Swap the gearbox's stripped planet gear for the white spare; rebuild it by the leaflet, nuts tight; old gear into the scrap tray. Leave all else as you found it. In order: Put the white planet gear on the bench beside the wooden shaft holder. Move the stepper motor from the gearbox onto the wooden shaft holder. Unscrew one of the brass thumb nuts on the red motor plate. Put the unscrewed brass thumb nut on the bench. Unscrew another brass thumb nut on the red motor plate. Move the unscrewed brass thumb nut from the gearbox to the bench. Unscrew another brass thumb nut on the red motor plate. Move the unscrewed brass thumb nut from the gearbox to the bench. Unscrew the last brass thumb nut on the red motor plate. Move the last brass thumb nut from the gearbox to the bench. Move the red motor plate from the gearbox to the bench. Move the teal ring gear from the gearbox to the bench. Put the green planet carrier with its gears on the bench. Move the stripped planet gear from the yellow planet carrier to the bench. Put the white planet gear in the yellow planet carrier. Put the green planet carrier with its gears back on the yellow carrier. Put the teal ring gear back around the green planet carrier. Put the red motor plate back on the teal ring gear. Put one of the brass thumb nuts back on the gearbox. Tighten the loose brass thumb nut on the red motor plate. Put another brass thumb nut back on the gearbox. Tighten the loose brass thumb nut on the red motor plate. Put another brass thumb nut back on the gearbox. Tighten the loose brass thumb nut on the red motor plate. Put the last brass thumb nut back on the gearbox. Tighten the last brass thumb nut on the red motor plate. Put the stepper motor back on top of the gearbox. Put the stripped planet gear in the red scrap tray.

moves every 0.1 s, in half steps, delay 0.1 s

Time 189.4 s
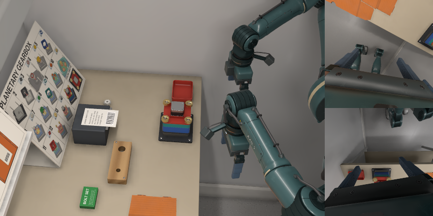C546 R568772533500600501515501401110e631701569 L554763456499600500485500599110e583719389

hold
R500494500 L500494500
R500482500e500482500 L500482500e500482500
R500468500e500466500 L500468500e500466500
R500466500e498462500 L500466500e500464498
R500478500e498476500 L500478500e500476498
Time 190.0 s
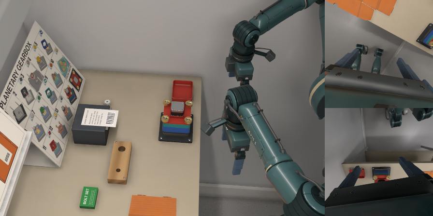C546 R568767533500600501515501401110e631697569 L554758457499600500485500599110e583715389

hold
hold
hold
hold
hold
B501500503
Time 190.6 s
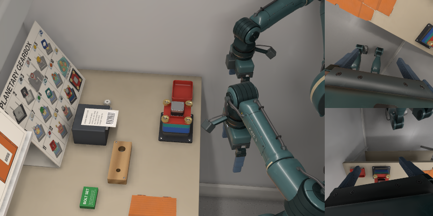C546 R568766533500600501515501401110e630694570 L554757457499600500485500599110e583712389

B503501513
B505502529
B509502545
B511503557
B513504565
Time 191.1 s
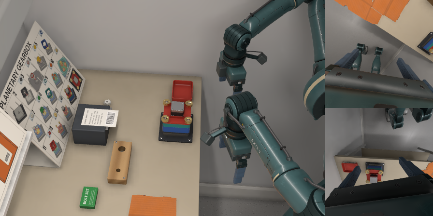C546 R558765522500600501525501403110e620694566 L551757445499600499475500597110e587712382

B513504568
B513504566
B512503559
B510502548
B506502534
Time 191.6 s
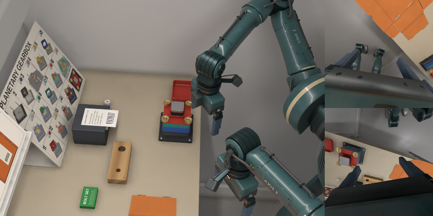C546 R538766493500600501547501412110e587694550 L550757416500600500453500588110e600712363

B503501517
hold
hold
hold
hold
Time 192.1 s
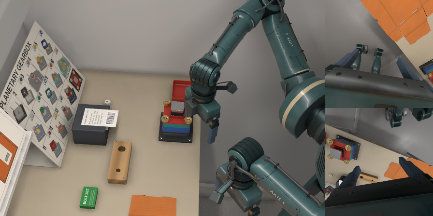C546 R535766487500600501551501414110e580694545 L551757411500600499449500586110e604712359

hold
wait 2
R496500500500500502500
R488500503500502506500
R478498507498502510500
R466496510499502514500
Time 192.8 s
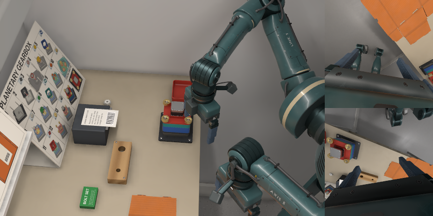C546 R534766487498600501551502414110e580694545 L551757411500600499449500586110e604712359

R455496512499504520500
R447494517499504526500e512496501
R437488521499504530500e516494503
R429482527500502534500e516498505
R421476532500502538500e516500507
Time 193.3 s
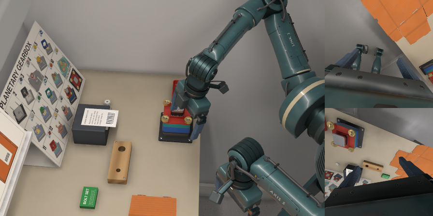C546 R522764491478598500547511412110e582694546 L551757411500600499449500586110e604712359

R418468536500502542500e518500509
R416460540502500544500e520500509
R416452544502498548500e522500509
R416442548504496550500e525500511
R422434552506492550500e527502511
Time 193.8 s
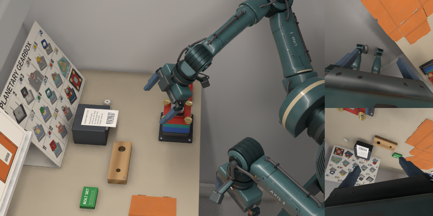C546 R499755501443582501540528413110e587694548 L551757411500600499449500586110e604712359

R430430553510488550500e529504513
R438426553512486551500e529504513
R450426550516482549500e531504513
R462428550520480545500e531508513
R474436547522476541500e533512514
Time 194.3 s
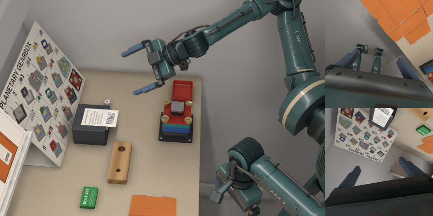C546 R482736515412548497532553421110e595695551 L551757411500600499449500586110e604712359

R486446543526474537500e533514516
R500460536532472533500e531518519
R508472532537470528500e529524521
R511486527543470524500
R513498521547470522500
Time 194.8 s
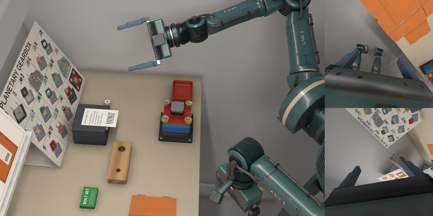C546 R479723525404521482528580447110e603699555 L551757411500600499449500586110e604712359

R513508517551472520500
R513516515555472517500e509540522
R511526514557474517500
R511538516557476515500
R511546516557476511500e501542518
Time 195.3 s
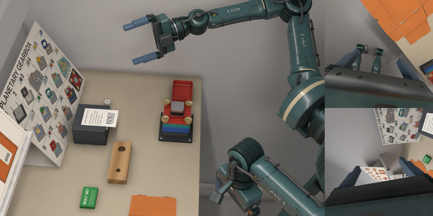C546 R483726530408517465519598498110e607710562 L551757411500600499449500586110e604712359

R511554518558476507500e499544518
R509560520558478505500e497540514
R507566524556480503500e497540512
R505568526554482501500e494538510
R505568530554484499500e492536508
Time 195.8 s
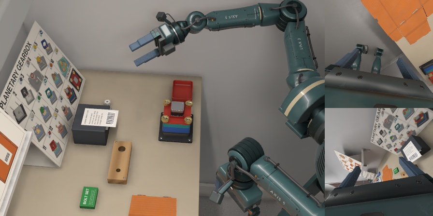C546 R485741535415532458507585552110e607721566 L551757411500600499449500586110e604712359

R506566532552486498500e492532506
R504564534550486496500e492532506
R502560536548488496500e488528505
R500556538544490496500e488524503
R502552538542490494500e490524502
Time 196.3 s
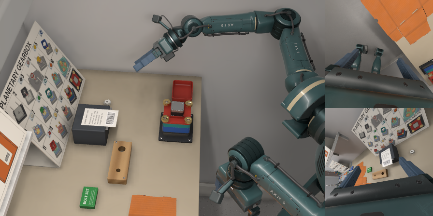C546 R486758544421552467498552585110e605730568 L551757411500600499449500586110e604712359

R502546538540492492500e492524502
R500540536536494494500e488518501
R500534532532496494500e490516500
R501528530528496495500e490514500
R501522528524496495500e492512500
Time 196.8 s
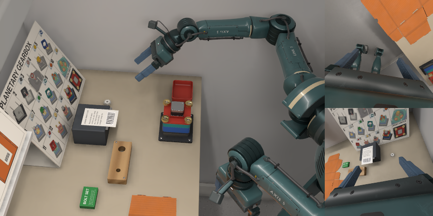C546 R486770554426565482493519598110e602736568 L551757411500600499449500586110e604712359

R501520524522498495500e494512500
R499516520518498495500e496510500
R499510514512498497500e496508500
R500508510508500498500
hold
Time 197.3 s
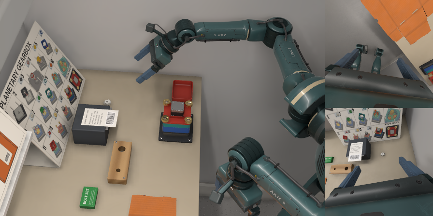C546 R486775560429570492491502600110e600739568 L551757411500600499449500586110e604712359

R500502502
hold
R500500500
hold
R496504500500500500460
R486520501500500500460
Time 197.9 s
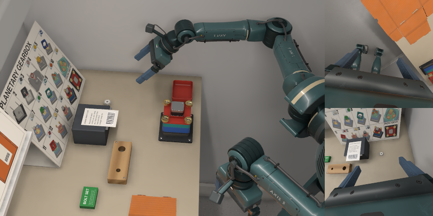C546 R486775560430571493491500600110e600739568 L551757411500600499449500586110e604712359

R470540499500500500460
R452562500500500500460
R442576501502500500462
R438582501
R442576501
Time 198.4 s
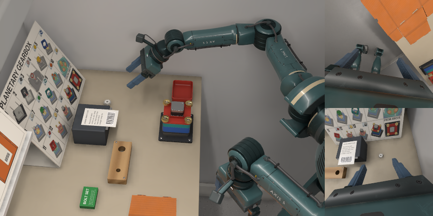C546 R477788560430571493491500600070e590740567 L551757411500600499449500586110e604712359

R454558502
R470538503
R486518503
R496504500
hold
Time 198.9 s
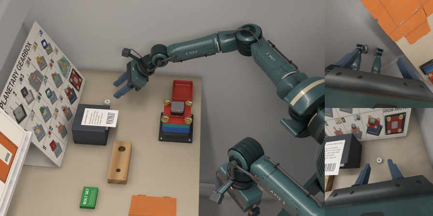C546 R466801561430571494491500600050e577742562 L551757411500600499449500586110e604712359

hold
R486514499
R472528495
R468534494
R472532497500500500496
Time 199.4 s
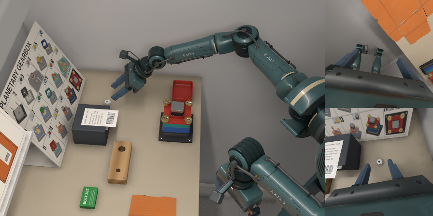C546 R464804560430571493491500600050e574742560 L551757411500600499449500586110e604712359

R480528499
R486526499
R490524498
R492522498
R494514500
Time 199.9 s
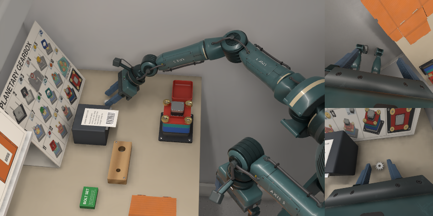C546 R458812559430571493490500600046e566744556 L551757411500600499449500586110e604712359

hold
hold
hold
hold
R500504500
R500506500
